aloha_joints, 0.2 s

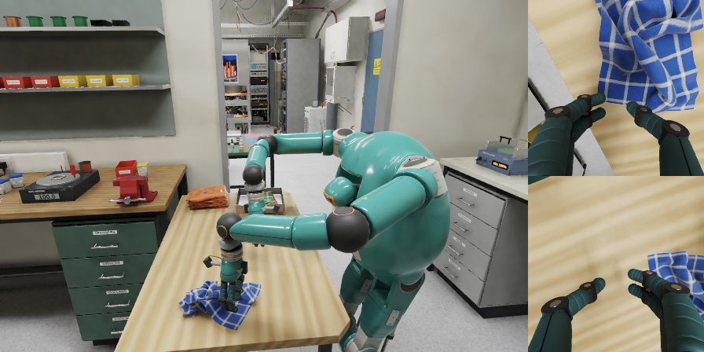R joints 90 41 -78 98 94 -75 9, 428 -17 113, -7 17 -98, 44 89 12, 31, tips 0 -24 145, 12 24 146, -12 25 146. L joints 82 49 -77 76 -93 79 -75, 547 213 63, 1 2 -100, -47 -88 -2, 29, tips 0 24 146, 12 -22 147, -12 -22 147. Torso joints 481. Base. Camera 585 909 668, -17 -93 -32, -98 19 -2
[1.424, 0.860, -1.338, 1.327, -1.630, 1.382, -1.301, 0.23, 0.000, 0.024, 0.146, 0.012, -0.022, 0.147, -0.012, -0.022, 0.147, 1.569, 0.714, -1.367, 1.703, 1.645, -1.301, 0.165, 0.25, 0.000, -0.024, 0.145, 0.012, 0.024, 0.146, -0.012, 0.025, 0.146, 0.481, 0.000, 0.000, 0.000]

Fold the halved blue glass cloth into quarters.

[1.398, 0.854, -1.347, 1.313, -1.647, 1.348, -1.399, 0.24, 0.000, 0.023, 0.146, 0.012, -0.023, 0.147, -0.012, -0.023, 0.147, 1.595, 0.650, -1.394, 1.671, 1.601, -1.319, 0.192, 0.25, 0.000, -0.024, 0.145, 0.012, 0.024, 0.147, -0.012, 0.024, 0.147, 0.481, 0.000, 0.000, 0.000]
